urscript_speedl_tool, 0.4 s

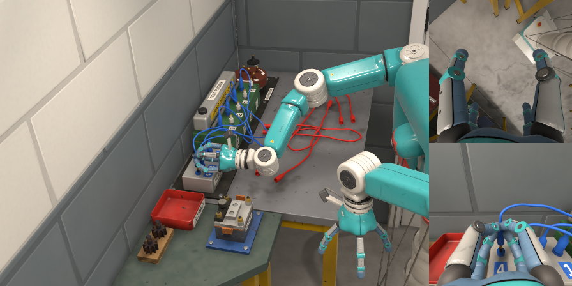R -134 951 1373, -96 3 29, 23 72 66, 6, tips 0 -5 120, 7 0 121, 0 14 122, -14 0 122. L 235 897 889, 1 100 1, 4 -1 100, 126, tips 0 73 123, 73 0 123, 0 -73 123, -73 0 123. Base. Camera 1881, -5 55 83, 100 9 0

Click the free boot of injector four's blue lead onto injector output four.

speedl(in_tool([-0.027, 0.029, 0.001, 0.04, 0.03, 0.00]), a=5) # right
rq_move(254) # right
set_thumb([0.000, 0.000, 0.000]) # right
set_index([0.000, 0.000, 0.000]) # right
set_middle([0.000, 0.000, 0.000]) # right
set_ring([0.000, 0.000, 0.000]) # right
speedl(in_tool([0.000, 0.000, 0.000, 0.00, 0.00, 0.00]), a=5) # left
rq_move(0) # left
set_thumb([0.000, 0.000, 0.000]) # left
set_index([0.000, 0.000, 0.000]) # left
set_middle([0.000, 0.000, 0.000]) # left
set_ring([0.000, 0.000, 0.000]) # left
set_base([0.000, 0.000, 0.000])
